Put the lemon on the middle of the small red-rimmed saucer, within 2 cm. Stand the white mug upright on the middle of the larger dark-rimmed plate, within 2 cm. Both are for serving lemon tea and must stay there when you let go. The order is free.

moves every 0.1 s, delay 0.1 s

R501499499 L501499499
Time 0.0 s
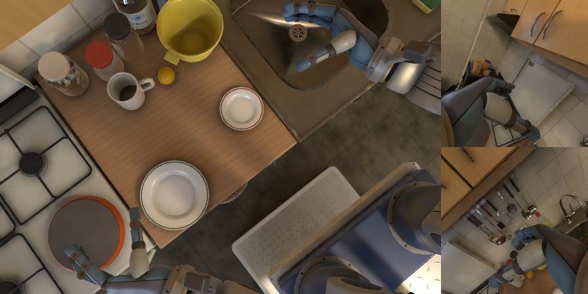C583 R529631306401509488490521597081t513490603i518589604m503590605r489590602e621582232 L460633234449517584585497552081t513510603i518411604m503411605r489410602e573583192

L498505505499502500500
L494515513498505499500
L490525522496508498500
L488531529495511498500
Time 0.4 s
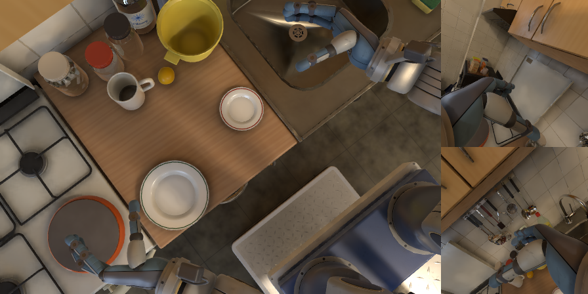C583 R529631306401509488490521597081t513490603i518589604m503590605r489590602e621582231 L458639240455521587588498547081t513510603i518411604m503411605r489410602e564582194

L486535532494512498500
L485536533494512498500
L485536533494512498500
L485537534494512499500
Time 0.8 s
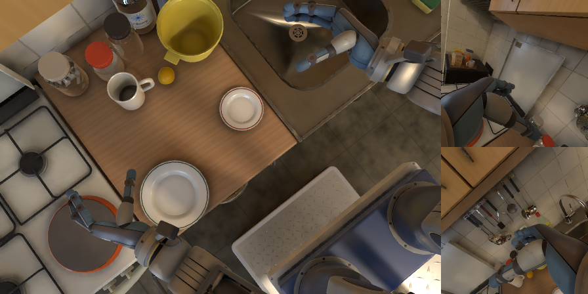C583 R529631306401509488490521597081t513490603i518589604m503590605r489590602e621582231 L451655255472530591595498530081t513510603i518411604m503411605r489410602e542585199

L485537534494512499500
L485536534494512499500
L486536533494513499500
L486537534494513500500
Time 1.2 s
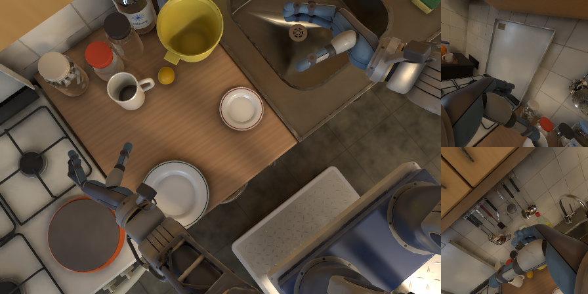C583 R529631306401509488490521597081t513490603i518589604m503590605r489590602e621582231 L445672270490539591599499511081t513510603i518411604m503411605r489410602e521593206

L486537534493512500500
L487537534493512500500
L488537534494512501500
L490538534494512501500
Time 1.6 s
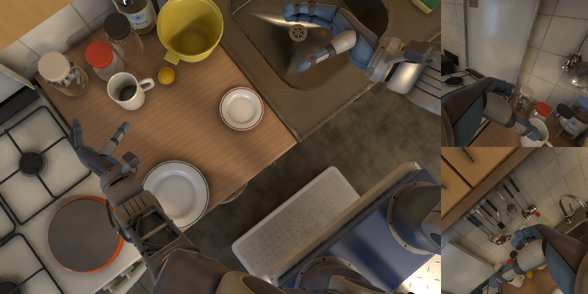C583 R529631306401509488490521597081t513490603i518589604m503590605r489590602e621582231 L439689286507548587600499493081t513510603i518411604m503411605r489410602e504606214

L492538534494512501500
L494537532494512502500
L498533528495511502500
L502527523496509502500
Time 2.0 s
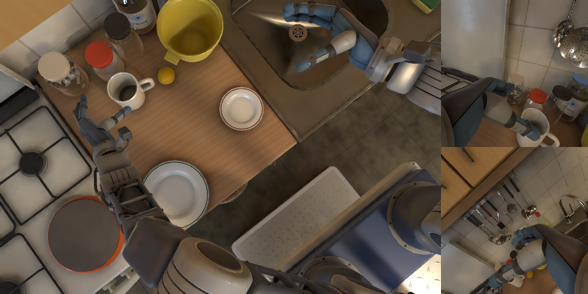C583 R529631306401509488490521597081t513490603i518589604m503590605r489590602e621582231 L437706300521556580597500475081t513510603i518411604m503411605r489410602e493621220

L502517514497505501500
L502506505
hold
hold
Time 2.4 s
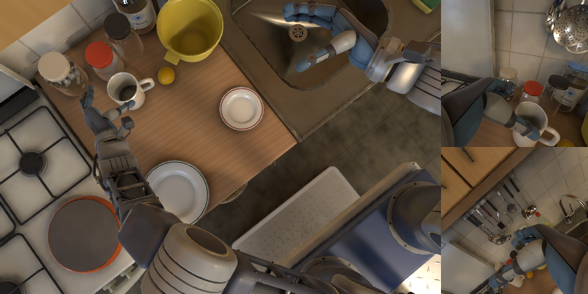C583 R529631306401509488490521597081t513490603i518589604m503590605r489590602e621582231 L438711303524558578596500470081t513510603i518411604m503411605r489410602e491625223

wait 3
L501497499
hold
hold
L501501499
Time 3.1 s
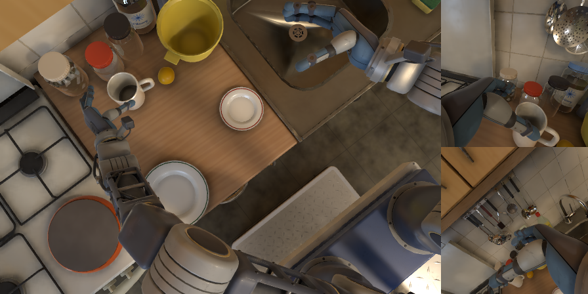C583 R529631306401509488490521597081t513490603i518589604m503590605r489590602e621582231 L438710303524558578596500471081t513510603i518411604m503411605r489410602e491624223

L502510503
L503519507500501500500
L504525510
L504527512
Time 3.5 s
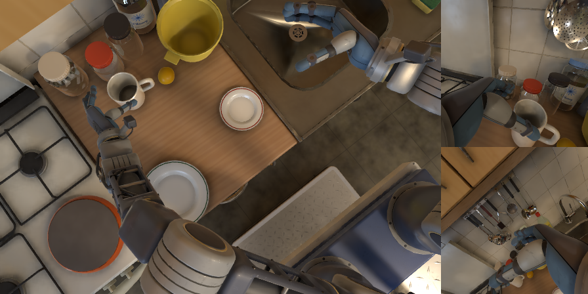C583 R529631306401509488490521597081t513490603i518589604m503590605r489590602e621582231 L439716306525558578595500470081t513510603i518411604m503411605r489410602e489630226

L505523512
L505516510
L504511507
L503508506
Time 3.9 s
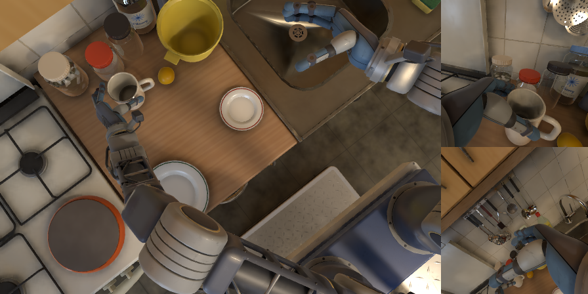C583 R529631306401509488490521597081t513490603i518589604m503590605r489590602e621582231 L440726310525558577595500470081t513510603i518411604m503411605r489410602e488636231

L502504503
hold
hold
Lt500489501i500512501m500512500r500512500
Li500501500
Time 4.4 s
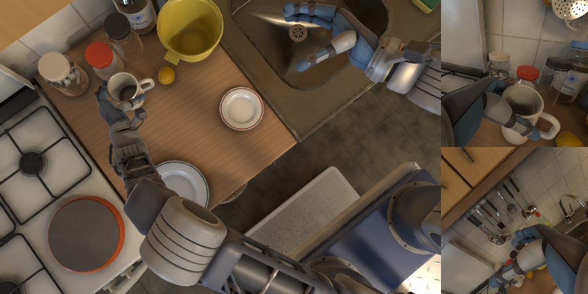C583 R529631306401509488490521597081t513490603i518589604m503590605r489590602e621582231 L441727312525558578595500470081t513510603i518411604m503411605r489410602e488638231

Lt500493501m500511500r500511500
Lt500499500i500498500m500499500
Lt500485502i500512502m500504500
L500499500t501468500i499522502m500508500r500501500
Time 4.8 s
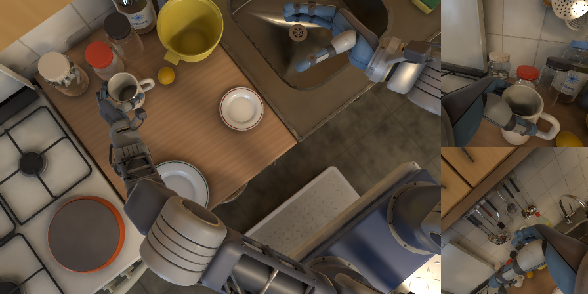C583 R529631306401509488490521597081t513490603i518589604m503590605r489590602e621582231 L441727312525558578595500470076t513504604i518413605m503418605r489422602e488638231

Lt502457496i499526501m500513500r500505500
Li500522500m500513499r500506500
L502493497t502459494m500513499
L504483493r500506500
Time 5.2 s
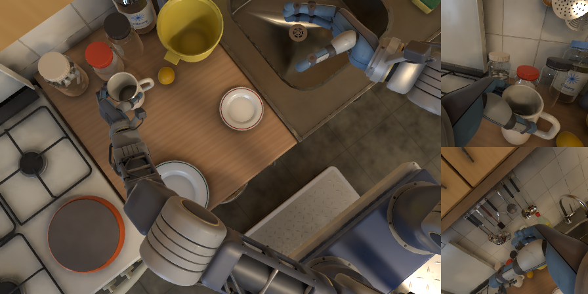C583 R529631306401509488490521597081t513490603i518589604m503590605r489590602e621583231 L441727312525558577595500470070t512501605i517419605m503419605r489423602e488637231

L507473486500499500500t503459495e511473493
L512468475500498500500
L517471465
L521480456500498500500
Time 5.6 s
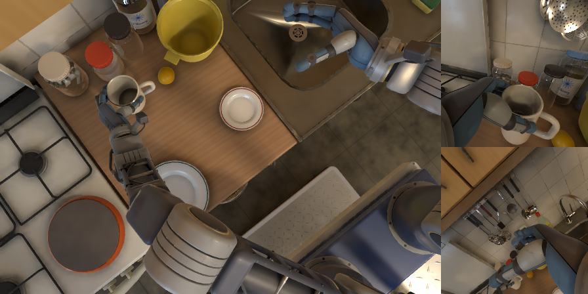C583 R529631306401509488490521597081t513490603i518589604m503590605r489590602e621582231 L444717304523558578596500472070t513501605i517419605m503419605r489423602e493623226

L524489452500498500500
L524495450
L523498449500499500500
L524499450500499500500
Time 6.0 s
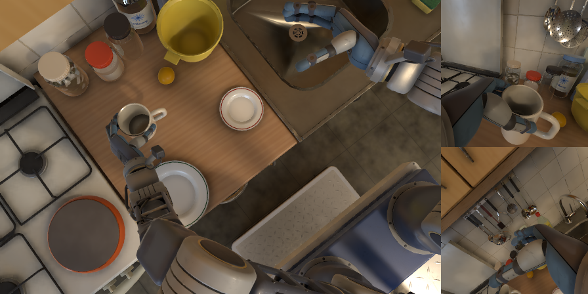C583 R529631306401509488490521597081t513490603i518589604m503590605r489590602e621582231 L454713283521559578597500474070t513501605i517419605m503419605r489423602e497614216

L525499450501499500500e504489481
L524500450501498500500
L524503451
L523507453500499500500
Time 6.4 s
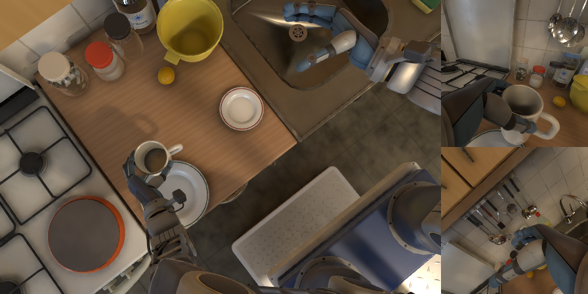C583 R529631306401509488490521597081t513490603i518589604m503590605r489590602e621582231 L464713262518558579597501477070t513501605i517419605m503419605r489423602e498610207

L519511460500499500500
L514515471500499499500
L509513483
L504506493
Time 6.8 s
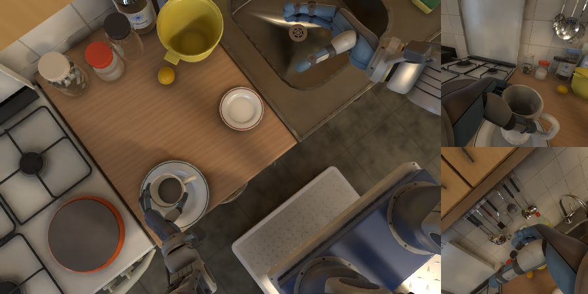C583 R529631306401509488490521597081t513490603i518589604m503590605r489590602e621582231 L472719246517558580598500479070t513501605i517419605m503419605r489423602e493614201

hold
hold
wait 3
L501499500
hold
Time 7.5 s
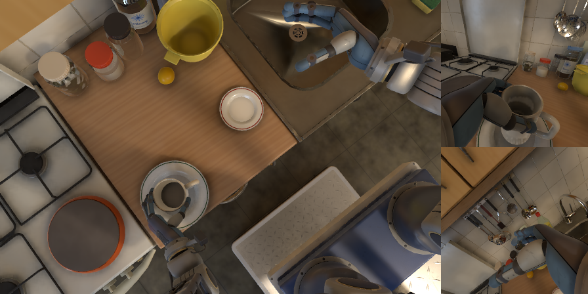C583 R529631306401509488490521597081t513490603i518589604m503590605r489590602e621582231 L472720246518558579598500478070t513501605i517419605m503419605r489423602e493615201

L501499499
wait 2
L500505499t502459495i499522501m501514499r501507500
L500511498
L501512498500499500500
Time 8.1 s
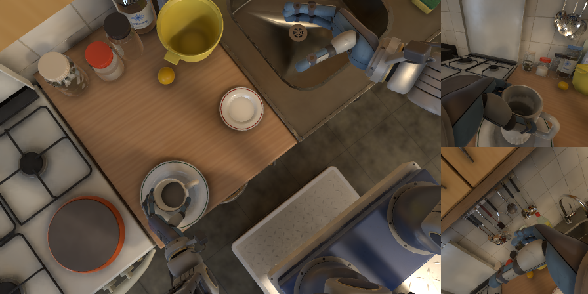C583 R529631306401509488490521597081t513490603i518589604m503590605r489590602e621582231 L472723246518558579598500478070t512501605i517419605m503419605r489423602e491617201

L501510499
L501506500
L501504499t501469498i500516501m501510500r501505500
Lt500489501i500506501m500503500r500502500
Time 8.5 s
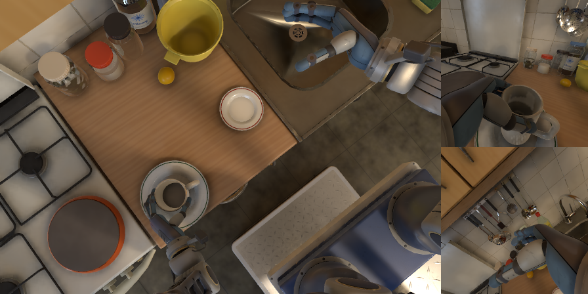C583 R529631306401509488490521597081t513490603i518589604m503590605r489590602e621582231 L472726246517558580598500479070t513501605i517419605m503419605r489423602e488621201

Lt500501500i500499500m500499500r500499500
L500500499t499503500i499497500m499497500r500496500
Lt499504500i499495500m500495500r500495500
Lt499506499i500494499m500492500r500488500
Lt500506498
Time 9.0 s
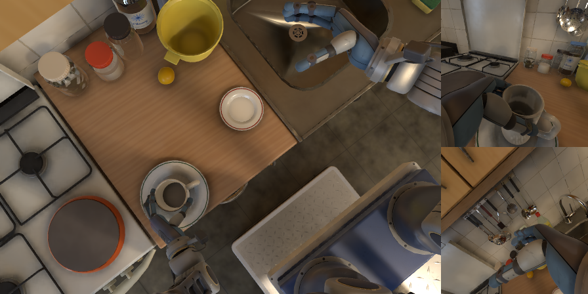C583 R529631306401509488490521597081t513490603i518589604m503590605r489590602e621582231 L472727245517558580598500479080t512507604i517414605m503415605r489419602e488621201

L501499500t500503499
Lm500499500
hold
hold
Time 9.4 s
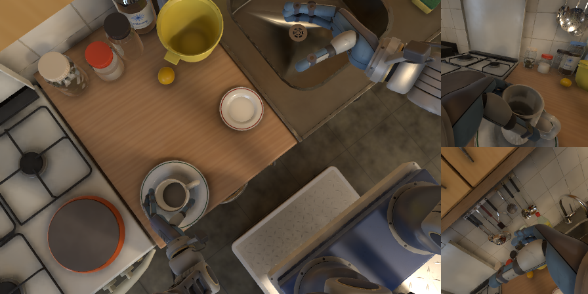C583 R529631306401509488490521597081t513490603i518589604m503590605r489590602e621582231 L472727246517558580598500479081t512511603i517411604m503410605r489410602e488621201

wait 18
L500488494
L498476490
L496465492
L495461501500501501500
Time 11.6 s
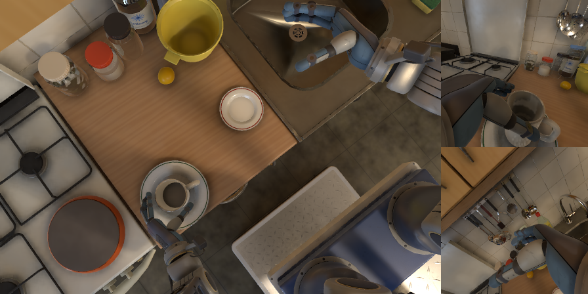C583 R529631306401509488490521597081t513490603i518589604m503590605r489590602e621582231 L471718243517558580598500479081t512511603i517411604m503410605r489410602e495613198

L494474522501501501500
L494493543501501501500
L494503554501501501500e498508534
L494505555501501502500
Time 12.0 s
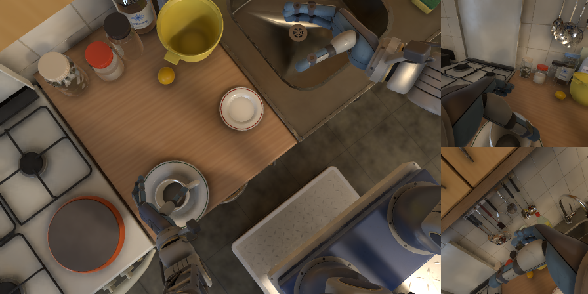C583 R529631306401509488490521597081t513490603i518589604m503590605r489590602e621582232 L467712259517558580597502478081t512511603i517411604m503410605r489410602e499609207

L494506554501501502500
L494506553501501501500
L494506554501501501500
L495506554501501502500
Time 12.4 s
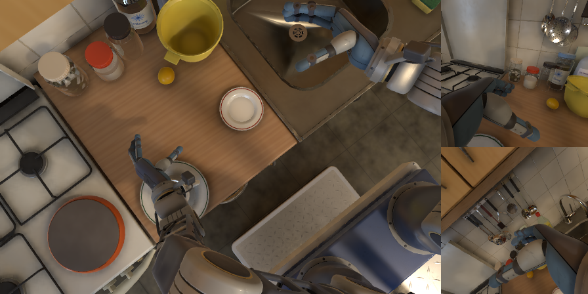C583 R529631306401509488490521597081t513490603i518589604m503590605r489590602e621582231 L464715282518557580597504476081t512511603i517411604m503410605r489410602e498615220

L495508553
L496512553501500501500
L498518549502501502500
L501522544
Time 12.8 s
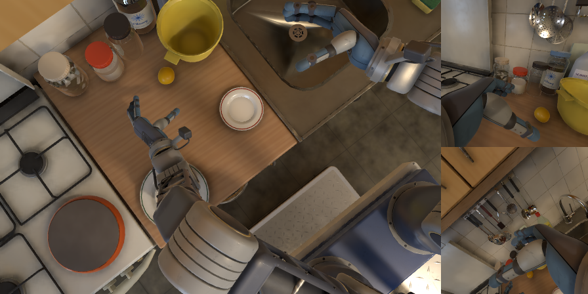C583 R529631306401509488490521597081t513490603i518589604m503590605r489590602e621582231 L463721306518556581596506474081t512511603i517411604m503410605r489410602e496625233

L503524534e500528528
L504521523501500501500e501524523
L502512511e500514512
L500503503
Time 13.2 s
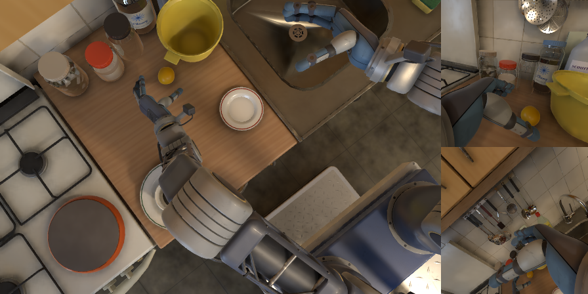C583 R529631306401509488490521597081t513490603i518589604m503590605r489590602e621583231 L463730317518555582596507474081t512511603i517411604m503410605r489410602e496634242

hold
L501499499
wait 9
Li501500500r500503501
Li502500500m501500500r500520500
Li502500500r501549484
